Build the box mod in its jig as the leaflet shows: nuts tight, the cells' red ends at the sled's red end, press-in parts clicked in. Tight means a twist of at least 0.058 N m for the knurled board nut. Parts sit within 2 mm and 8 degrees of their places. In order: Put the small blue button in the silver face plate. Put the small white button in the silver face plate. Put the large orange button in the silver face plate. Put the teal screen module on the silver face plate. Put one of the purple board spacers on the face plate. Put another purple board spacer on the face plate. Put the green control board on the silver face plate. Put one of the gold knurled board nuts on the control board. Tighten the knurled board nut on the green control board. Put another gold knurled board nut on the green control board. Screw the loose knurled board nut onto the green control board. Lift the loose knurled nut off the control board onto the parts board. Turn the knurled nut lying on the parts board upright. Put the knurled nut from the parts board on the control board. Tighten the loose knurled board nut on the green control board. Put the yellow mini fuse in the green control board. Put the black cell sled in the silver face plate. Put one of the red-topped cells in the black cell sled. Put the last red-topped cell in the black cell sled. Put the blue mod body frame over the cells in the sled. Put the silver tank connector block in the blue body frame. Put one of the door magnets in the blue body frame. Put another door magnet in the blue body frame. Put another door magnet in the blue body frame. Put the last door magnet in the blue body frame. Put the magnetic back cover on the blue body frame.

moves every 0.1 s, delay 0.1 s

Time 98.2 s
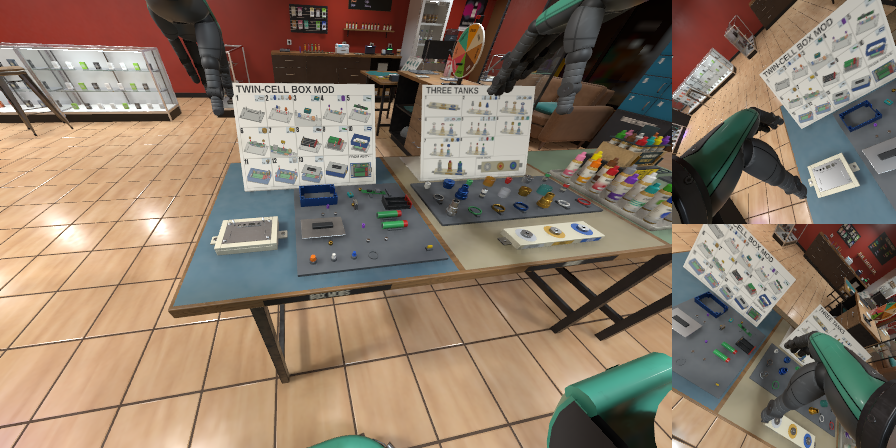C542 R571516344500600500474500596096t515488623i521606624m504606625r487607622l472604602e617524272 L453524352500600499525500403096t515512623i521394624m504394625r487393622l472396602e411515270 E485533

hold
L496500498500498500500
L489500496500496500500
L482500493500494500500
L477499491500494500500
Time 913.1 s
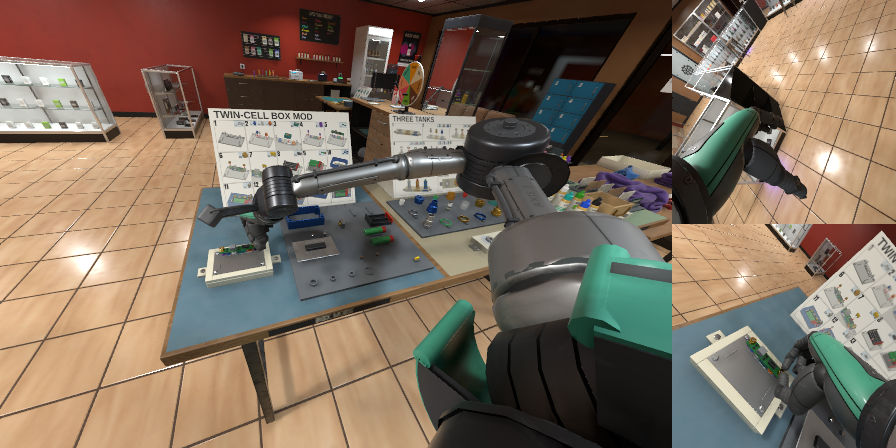C536 R460588347496600503438494578000t518536606i519555608m507544573r490540565l479540558e561521330 L366524246500600499595500470096t515512623i521394624m504394625r487393622l472396602e391525169 E460530

Rt502497499i499504500
hold
Rt497498500i503503500
Rt492500501i507500500
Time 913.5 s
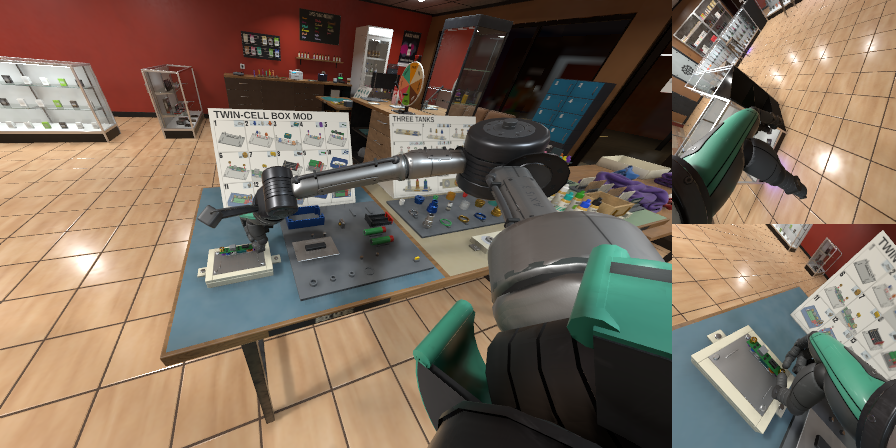C536 R460588347496600503438495578004t519533606i519559608m507544573r490540565l479540558e561521330 L365524246500600499595500470096t515512623i521394624m504394625r487393622l472396602e391525169 E460530

Rt489501501i509497500
Rt492502500i506496500
Rt497504499i501495499
Rt503506499i498494499
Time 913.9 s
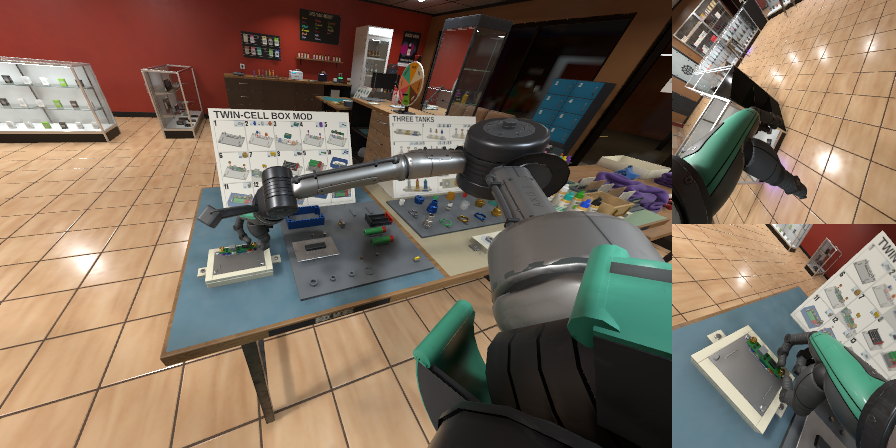C536 R460588347496600503438495578001t509535606i527556608m507544573r490540565l479540558e561521330 L366524246500600499595500470096t515512623i521394624m504394625r487393622l472396602e391525169 E460530

Rt505507499i496493498
Rt505504499
Ri497497498
Rt505503498
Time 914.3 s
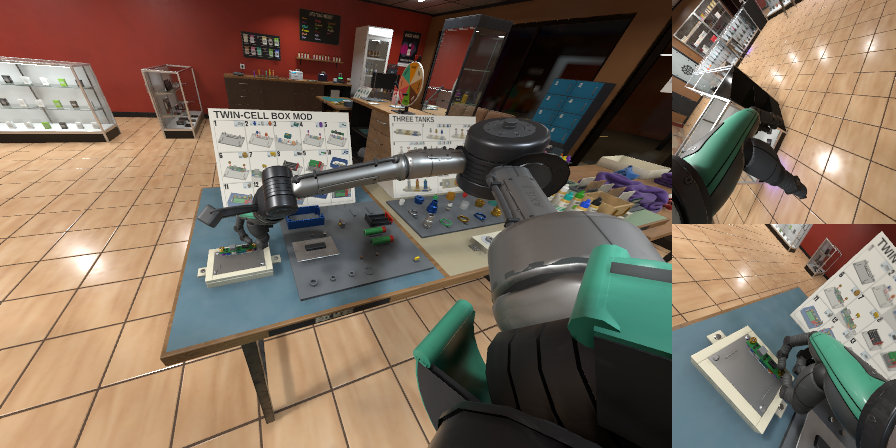C536 R460588347495600504438494578000t511538607i526553609m507544573r490540565l479540558e561521330 L366524246500600499595500470096t515512623i521394624m504394625r487393622l472396602e391525169 E460530

Rt505503498i496497497
Rt505503498
Rt505504497i496496497
Rt506504497i497496497
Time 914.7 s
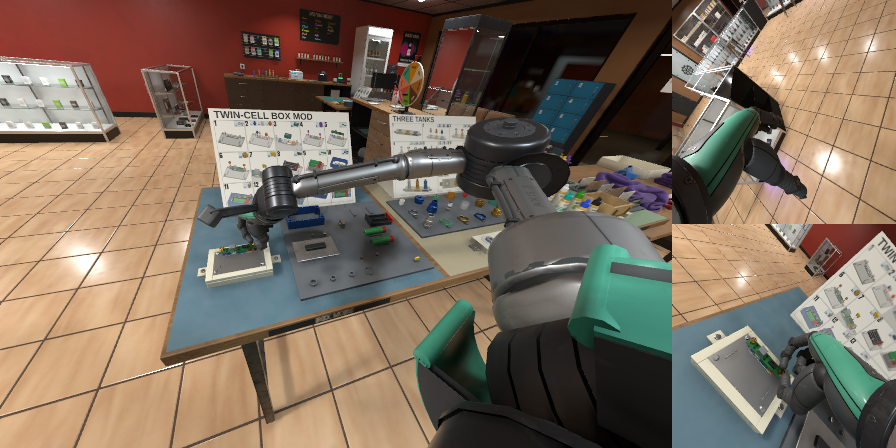C536 R460588347496600503438494578000t514536607i522555609m507544573r490540565l479540558e561521330 L366524246500600499595500470096t515512623i521394624m504394625r487393622l472396602e391525169 E460530

hold
hold
Rt502499500i499500500
Rt502498500i499504500
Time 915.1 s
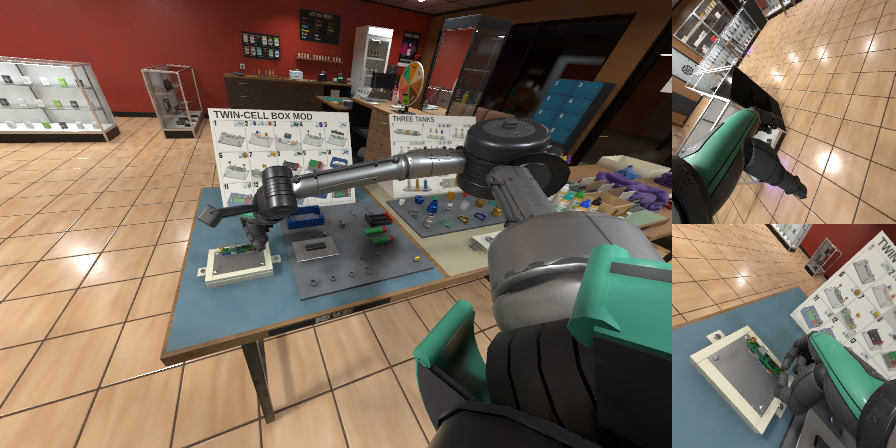C536 R460588347496600503438495578000t518536606i519555608m507544573r490540565l479540558e561521330 L366524246500600499595500470096t515512623i521394624m504394625r487393622l472396602e391525169 E460530

Rt502497500i499505500
Rt498498500i501504500
Rt493499500i505501500
Rt490501500i508498500
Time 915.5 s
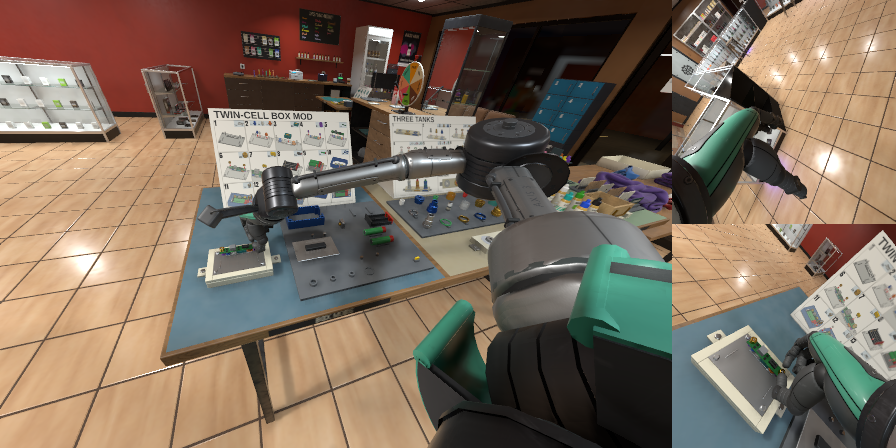C536 R460588347496600503438495578004t517533606i520560608m507544573r490540565l479540558e561521330 L366524246500600499595500470096t515512623i521394624m504394625r487393622l472396602e391525169 E460530

Rt491502500i508496500
Rt496503500i504495500
Rt501505499i499494499
Rt504506499i496493498
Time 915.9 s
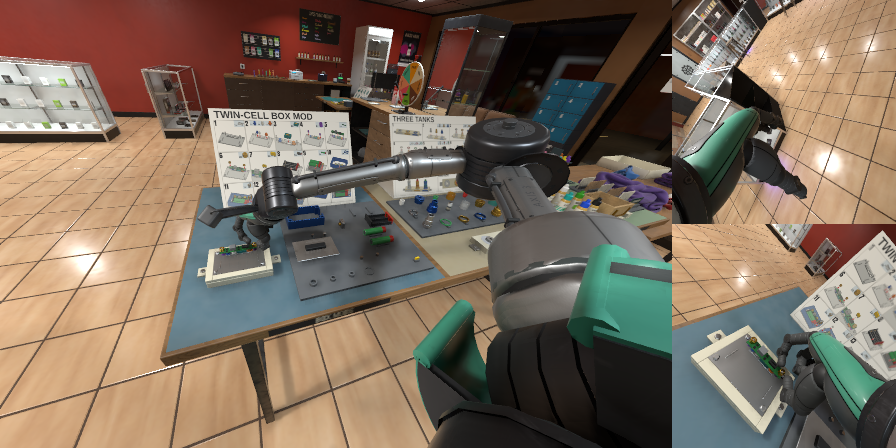C536 R460588347496600503438495578000t509536606i527555608m507544573r490540565l479540558e561521330 L366524246500600499595500470096t515512623i521394624m504394625r487393622l472396602e391525169 E460530

Rt505505499i496495498
hold
Rt504503499
Rt505503498i497496497
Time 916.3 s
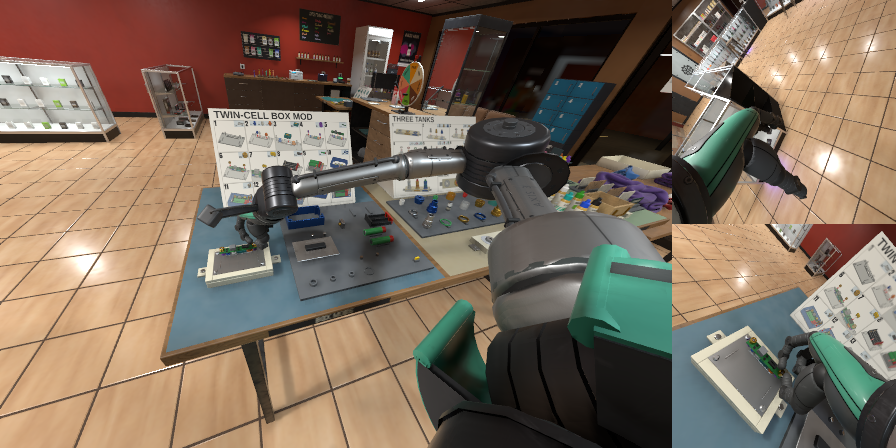C536 R460588347496600504438494578000t512538607i525553609m507544573r490540565l479540558e561521330 L366524246500600499595500470096t515512623i521394624m504394625r487393622l472396602e391525169 E460530

Rt505503498
Rt505503498i496496497
Rt506504497
Ri497496497
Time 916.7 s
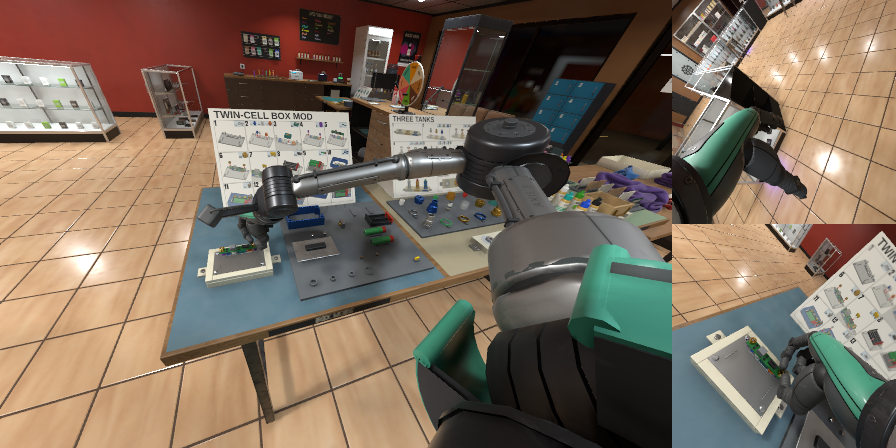C536 R460588347496600503438494578000t514536607i521555609m507544573r490540565l479540558e561521330 L365524246500600499595500470096t515512623i521394624m504394625r487393622l472396602e391525169 E460530

Rt505505497
Rt502500500i499500500
Rt502499500i500502500
Rt502497500i500505500
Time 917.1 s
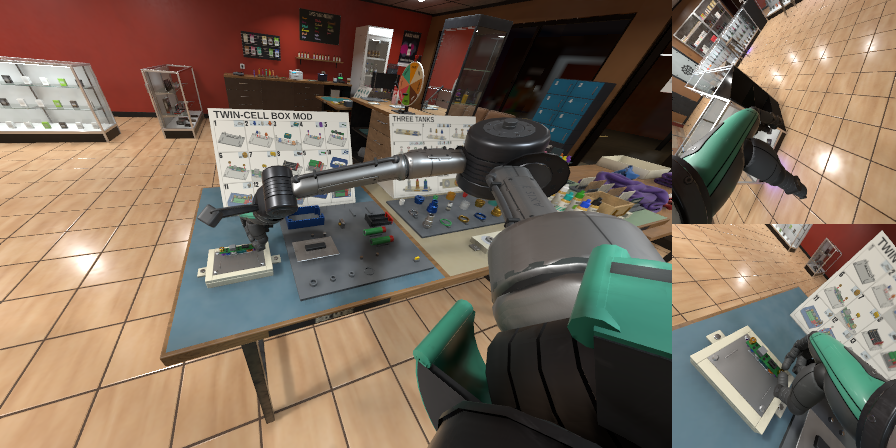C536 R460588347496600503438495578000t518536606i519555608m507544573r490540565l479540558e561521330 L366524246500600499595500470096t515512623i521394624m504394625r487393622l472396602e391525169 E460530

Rt500497500
Rt495498500i503502500
Rt491500500i507499500
Rt490502500i509496500
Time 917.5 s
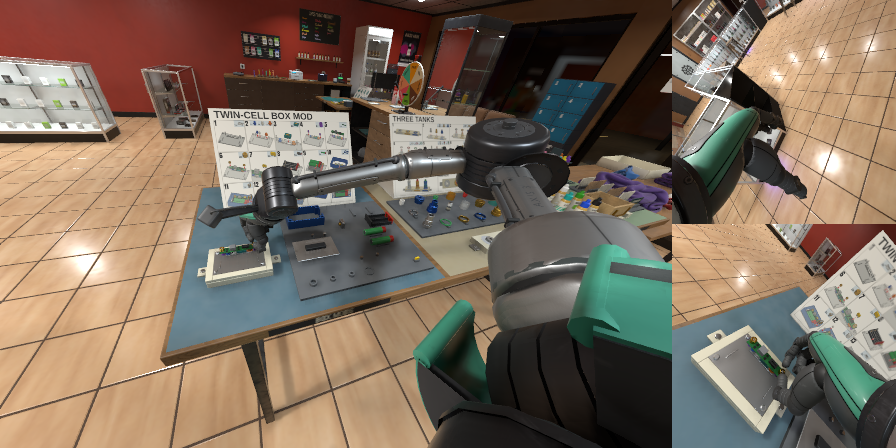C536 R460588347496600503438495578004t517533606i520560608m507544573r490540565l479540558e561521330 L366524246500600499595500470096t515512623i521394624m504394625r487393622l472396602e391525169 E460530

Rt493503500i505496500
Rt499504499i501495499
Rt503506499i497494498
Rt505506499i496493498
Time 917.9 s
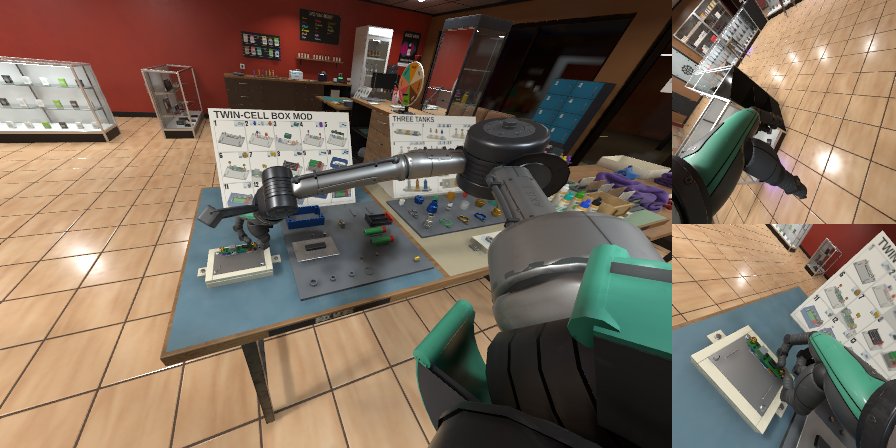C536 R460588347496600503438495578000t509537606i527554608m507544573r490540565l479540558e561521330 L366524246500600499595500470096t515512623i521394624m504394625r487393622l472396602e391525169 E460530

hold
Rt505503499i497496498
hold
Rt505503498i496497497
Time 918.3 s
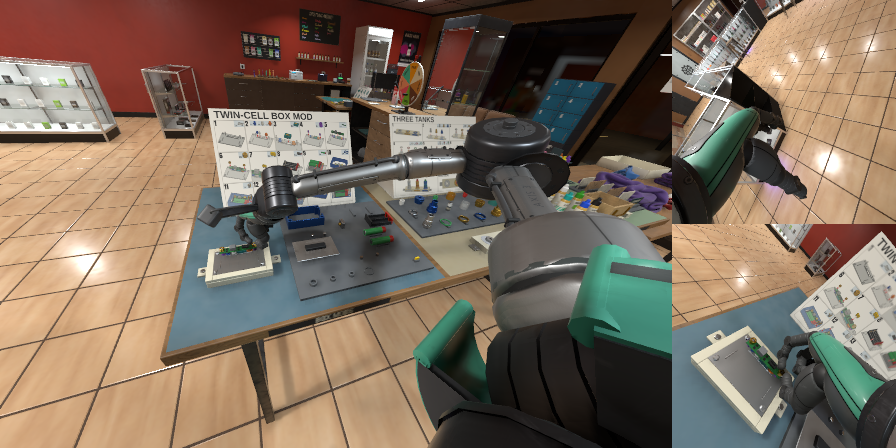C536 R460588347495600504438494578000t512538607i525553609m507544573r490540565l479540558e561521330 L365524246500600499595500470096t515512623i521394624m504394625r487393622l472396602e391525169 E460530

Rt506503498i496497497
Ri496497497
Rt506504497i497496497
hold
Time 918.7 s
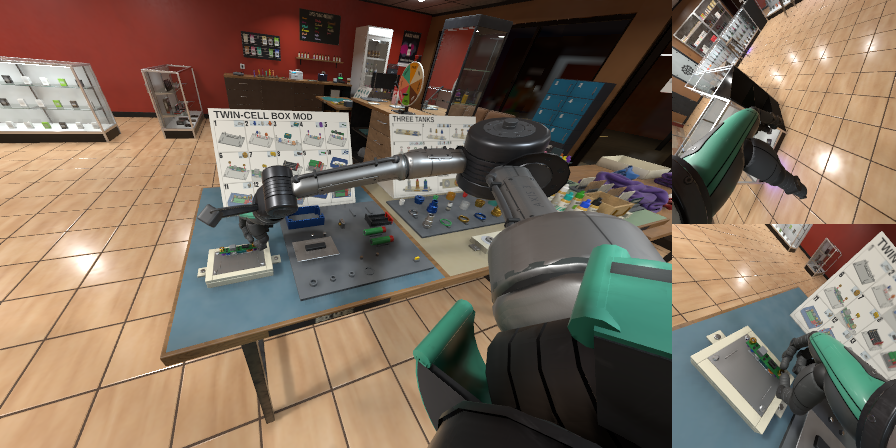C536 R460588347496600503438494578000t515536607i521555609m507544573r490540565l479540558e561521330 L366524246500600499595500470096t515512623i521394624m504394625r487393622l472396602e391525169 E460530

Ri499495498
Rt501503498i500497498
Rt502500499i500501499
Rt502497500i500504500
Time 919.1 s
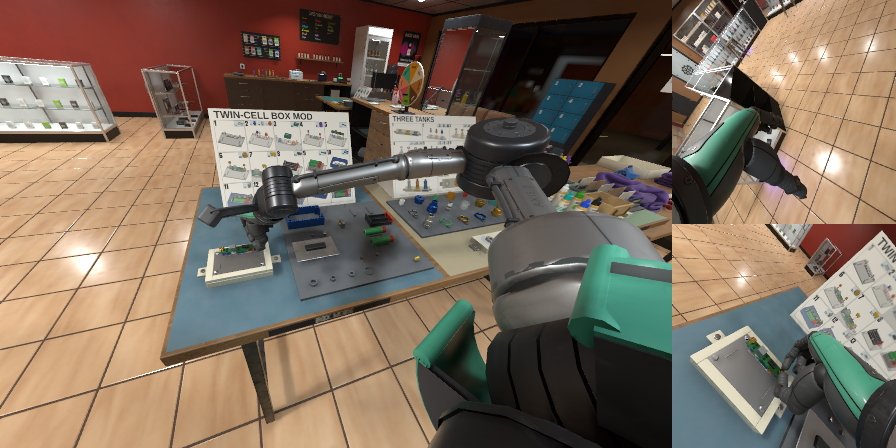C536 R460588347496600503438495578000t518536606i519555608m507544573r490540565l479540558e561521330 L365524246500600499595500470096t515512623i521394624m504394625r487393622l472396602e391525169 E460530

hold
Rt500497500
Rt499499500
Rt498500500i501501500
Rt501500500i500500499
Rt500499500i500501500
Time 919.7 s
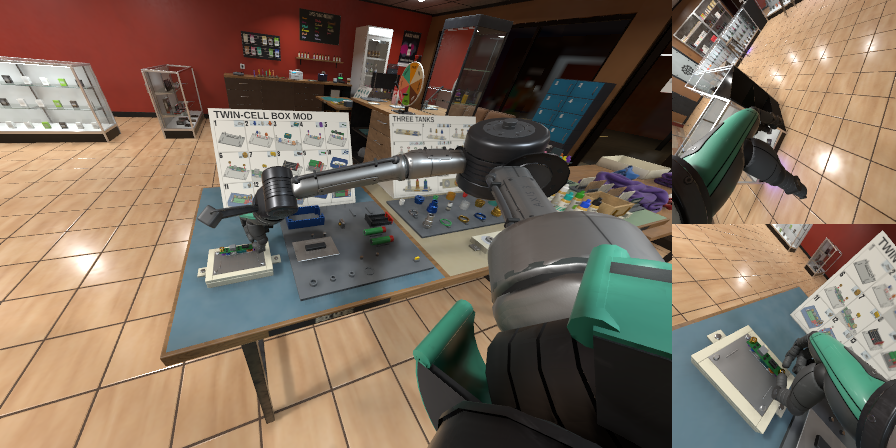C536 R460588347496600503438495578004t519533606i519559608m507544573r490540565l479540558e561521330 L366524246500600499595500470096t515512623i521394624m504394625r487393622l472396602e391525169 E460530

Rt499499500i499502500m499499501r500500501l500499501
Rm499499502
hold
R500501500
hold
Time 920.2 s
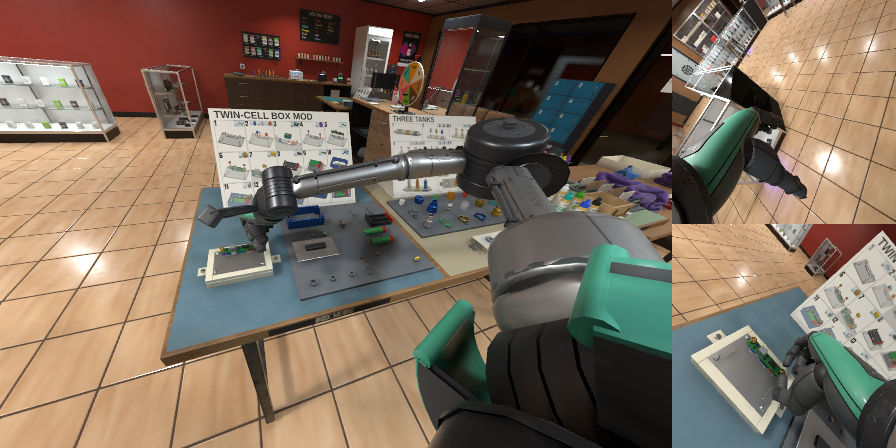C536 R460588347496600504438494578005t518532606i518561608m506543575r490540566l478539559e561521330 L366524246500600499595500470096t515512623i521394624m504394625r487393622l472396602e391525169 E460530

R500501500
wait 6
Rt499503501i500496500
Rt499505501i500495500
Rt500504500i501495500
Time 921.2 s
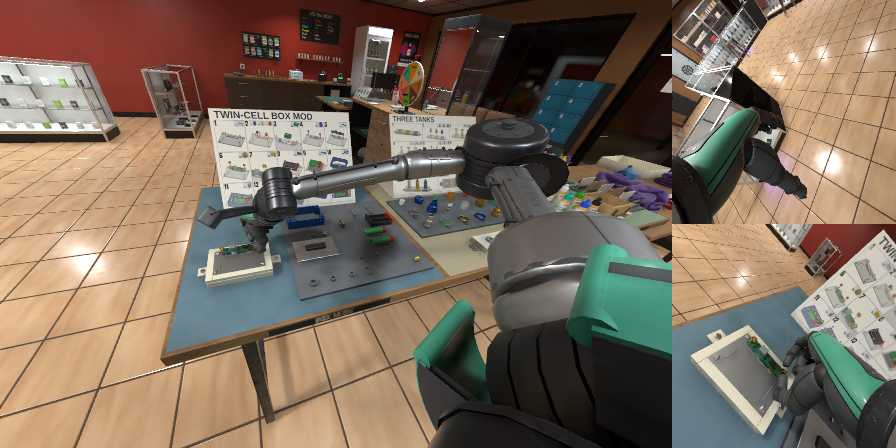C536 R460589347496600503438495578004t518533606i518561608m506543575r490540566l478539559e561522330 L366524246500600499595500470096t515512623i521394624m504394625r487393622l472396602e391525169 E460530

Rt500503500i500495500
Rt500497499i500499499
Rt500500498i500497498m500500499r500500499l501500499
Rt501501498m500500497r500500497l501500497
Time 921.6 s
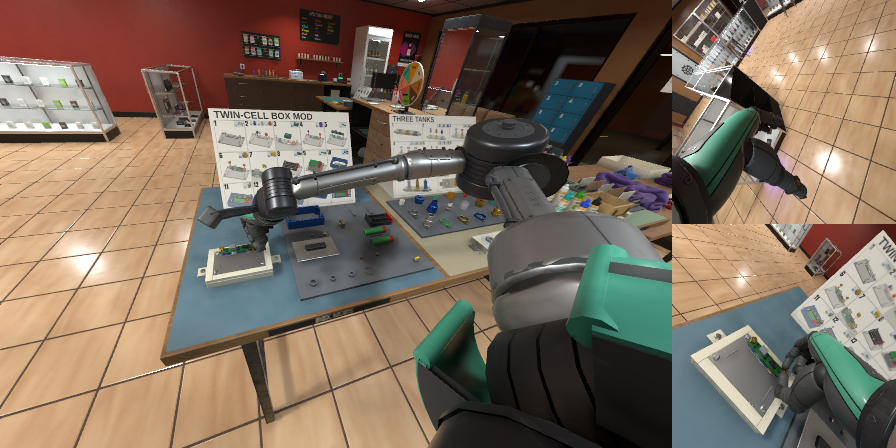C536 R460588347496600503438494578000t517535607i518557608m506543574r490540566l478539559e561522330 L365524246500600499595500470096t515512623i521394624m504394625r487393622l472396602e391525169 E460530

Rt501503499i501497499
R500500499i501497498m500500497r500500497
Rt500503499m500500497r500500497l500500498
Ri500496498m500500497l500500498
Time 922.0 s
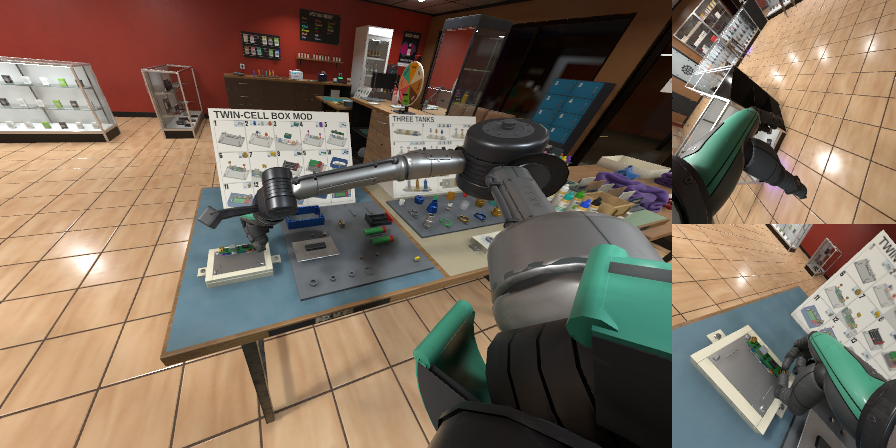C536 R460589347496600503438494578000t518535606i519556608m506543571r490540563l479539557e561522330 L366524246500600499595500470096t515512623i521394624m504394625r487393622l472396602e391525169 E460530

Rm500500497r500500497l500500498
Rm500500497r500501498l500501498
hold
hold
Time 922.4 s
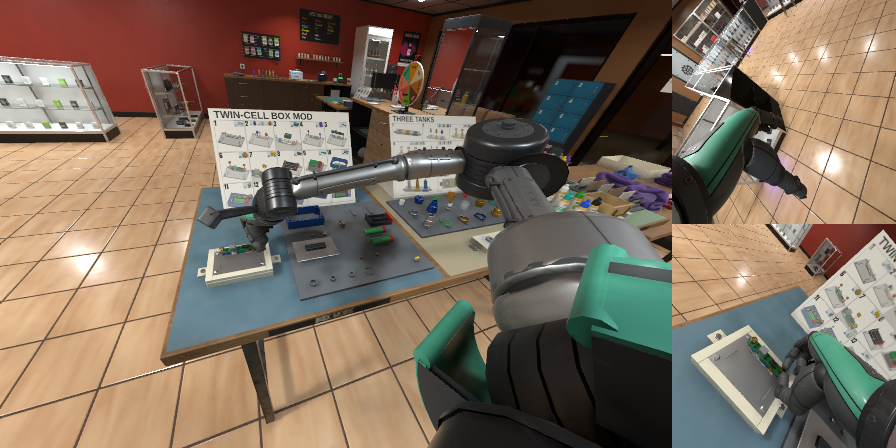C536 R460589347496600503438495578000t517536606i519556608m506543567r491541559l479540554e561522330 L366524246500600499595500470096t515512623i521394624m504394625r487393622l472396602e391525169 E460530

Rm500501499r499501499l500501499
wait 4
Ri500498499m500500501r500500501l500500501
Rt500499500i500503500m500500502r500500502
Rt500497500i501505500m500500503r500499503l500499502
Rt497498500i503504500m500500503l501499502
Rt494499500i506501500r500500502
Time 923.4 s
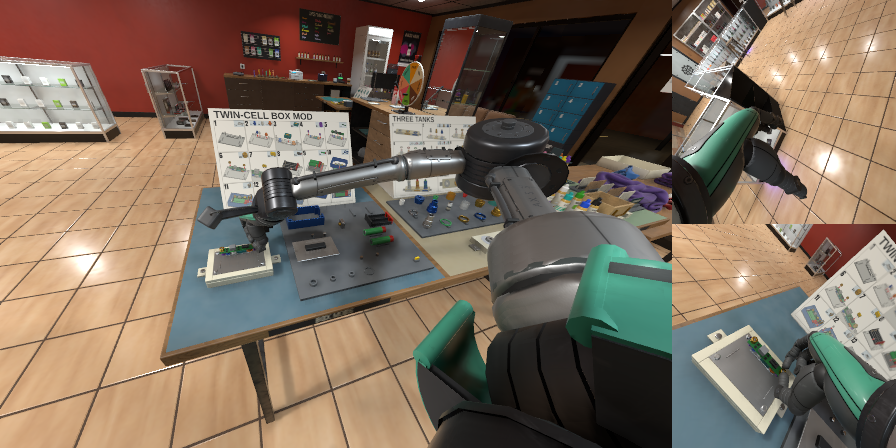C536 R460589347496600503438495578002t517535605i519558608m506544568r490541560l478541554e561522330 L366524246500600499595500470096t515512623i521394624m504394625r487393622l472396602e391525169 E460530

Rt491501500i507497500m500500502r500500502l501500502
Rt493502500i506496500m500500502
Rt497503500i502495500
Rt502505499i497493498r500500501l500500501
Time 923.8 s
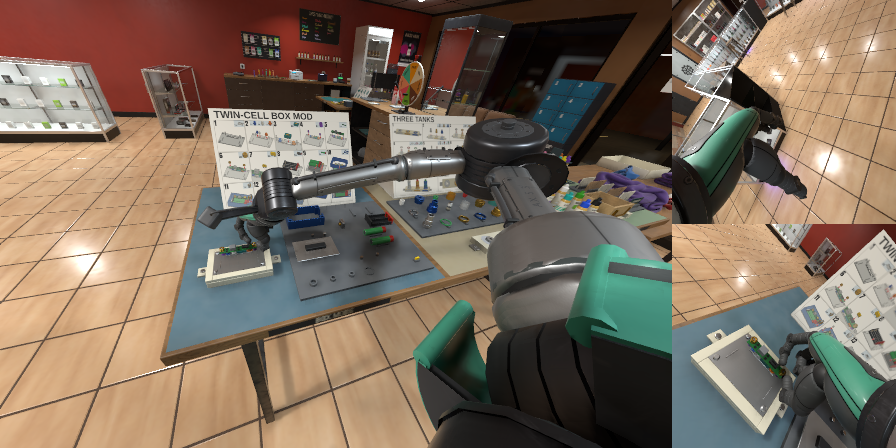C536 R460589347496600504438494578002t508535605i528559609m506544571r490541563l479540557e561522330 L366524246500600499595500470096t515512623i521394624m504394625r487393622l472396602e391525169 E460530

Rt505507499i495491497m500500501
Rt505505499i495492497r500500501
Rm500500501
Rt505502499
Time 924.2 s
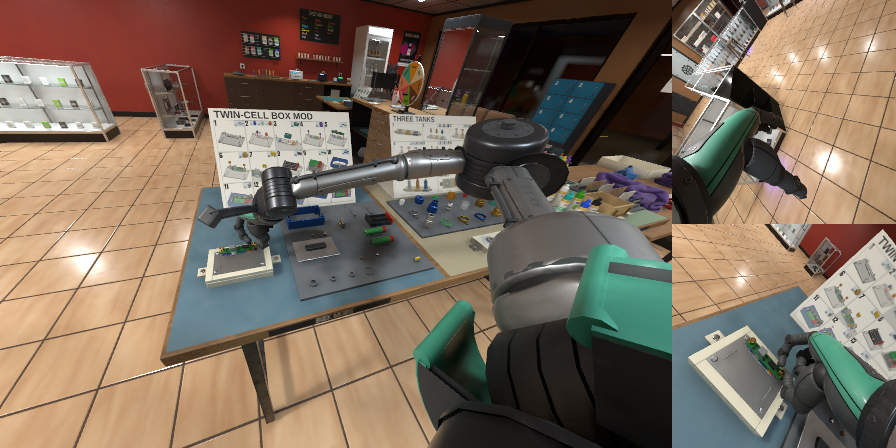C536 R460588347496600504438494578000t510539605i526556610m506544572r490541564l479540557e561521330 L366524246500600499595500470096t515512623i521394624m504394625r487393622l472396602e391525169 E460530

Ri497497498
Rt506501499r500500501l500500501
Rt507501499i497497498
Ri497497498m500500501
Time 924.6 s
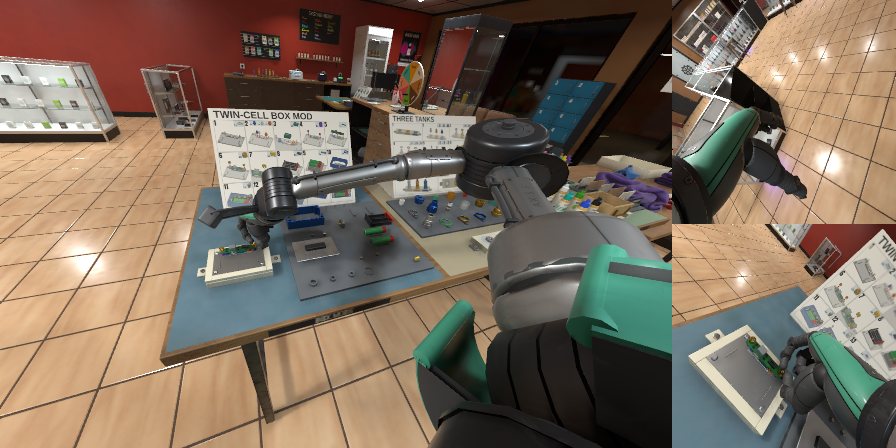C536 R460588347496600504438494578000t511539605i522554608m506544572r490541564l478540558e561522330 L365524246500600499595500470096t515512623i521394624m504394625r487393622l472396602e391525169 E460530

Rt507502498
Rt507503498
Rt504499500i499501500
Rt503498499i499503499
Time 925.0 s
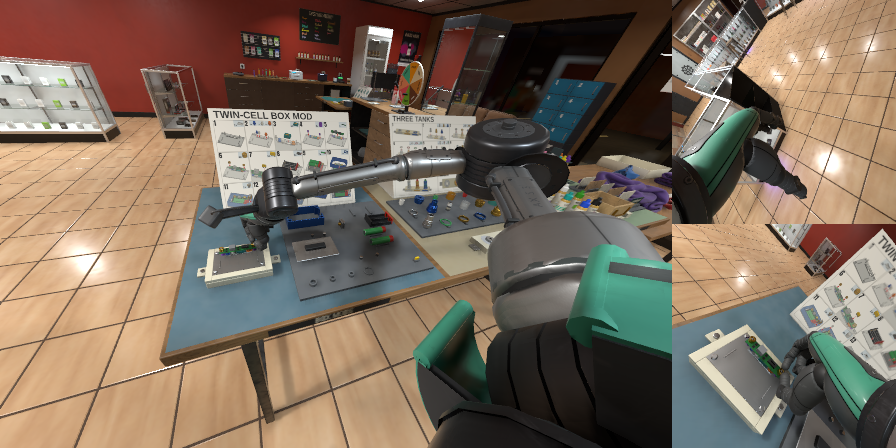C536 R460590350496600504438494579000t515536606i519555608m506544573r490541565l478540558e561523332 L365526249500600499595500470096t515512623i521394624m504394625r487393622l472396602e390527172 E460530

Rt502497499i499505499
Rt499497500i501504500
R500499500t495499500i504501500
Rt492501501i508498500
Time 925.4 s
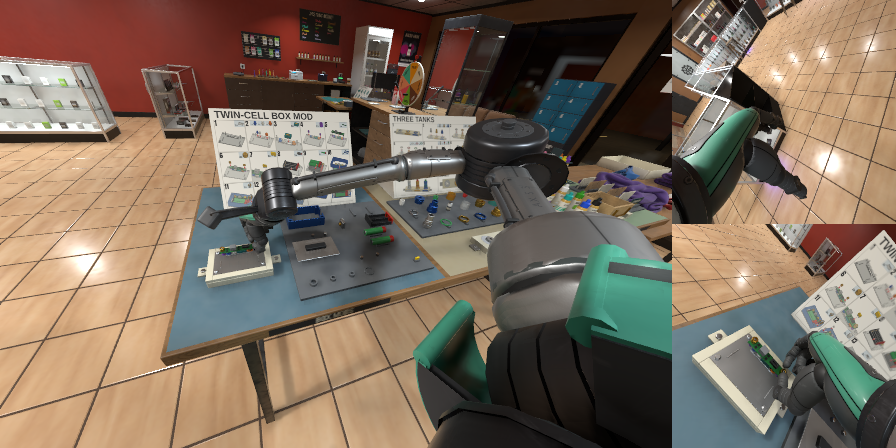C536 R460589347496600503438495578003t518534605i518560608m506544573r490541565l478540558e561522330 L365524246500600499595500470096t515512623i521394624m504394625r487393622l472396602e391525169 E460530

Rt491502501i508496500
Rt495503500i505496499
Rt499504499i499494498
Rt504506499i496492498
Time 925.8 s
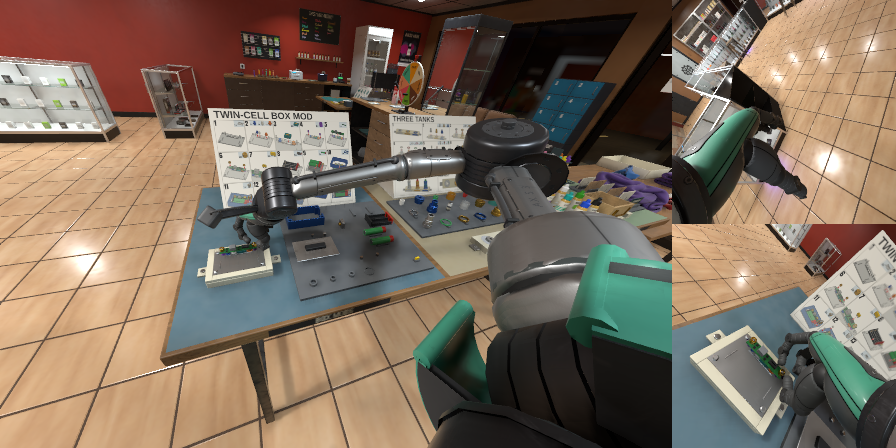C536 R460588347496600504438494578001t509535606i528558608m506544573r490541565l478540558e561521330 L365524246500600499595500470096t515512623i521394624m504394625r487393622l472396602e391525169 E460530

Rt504506499i494491498
Rt504504499i495492497
Rt505503499i496493496
Ri498497498
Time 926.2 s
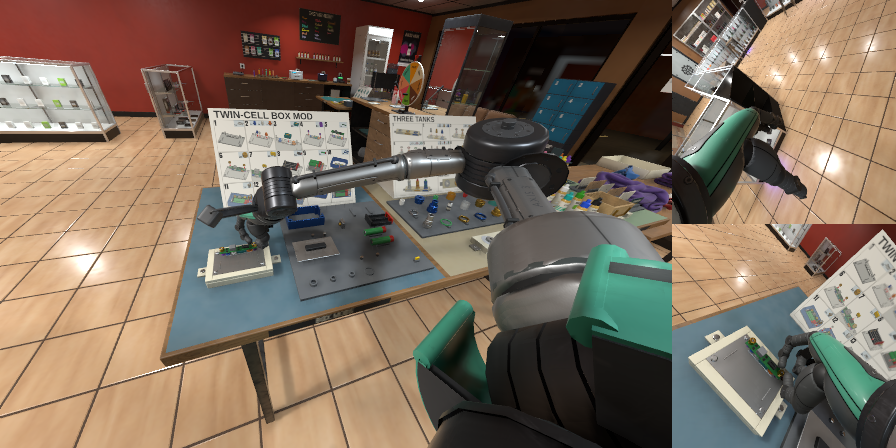C536 R460588347496600503438495578000t510540605i524553608m506544573r490541565l478540558e561521330 L366524246500600499595500470096t515512623i521394624m504394625r487393622l472396602e391525169 E460530

Rt505501499i497497498
Rt506501498
Rt507502498i497497497
Rt507502498
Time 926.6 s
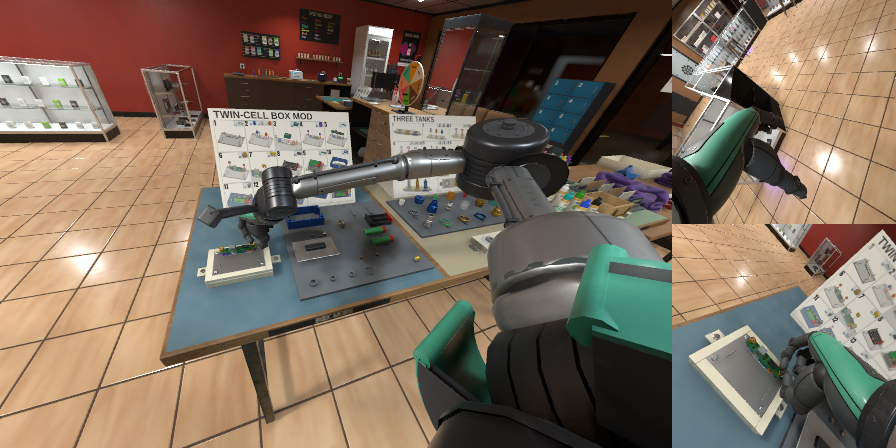C536 R460588347496600504438494578000t511538606i522554608m506544573r490541565l478540558e561521330 L365524246500600499595500470096t515512623i521394624m504394625r487393622l472396602e391525169 E460530

Rt507503498
hold
Rt503498500i499502500
Rt503497500i499505500
